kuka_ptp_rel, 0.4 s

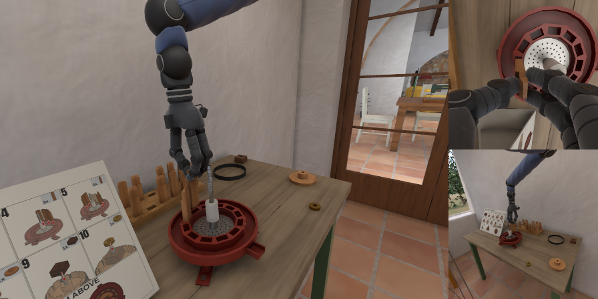R joints 89 50 -113 107 -68 -4 -12, 672 -322 196, -6 2 -100, -93 37 6, 4, tips 0 -14 176, 15 12 178, -15 12 178. Torso joints 926. Base. Camera 427 132 418, 30 -90 -31, -95 -30 -5

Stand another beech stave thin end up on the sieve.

PTP_REL {A1 -1.03, A2 -0.37, A3 0.00, A4 -0.55, A5 0.46, A6 -0.92, A7 1.83}
GRIP(0.0)
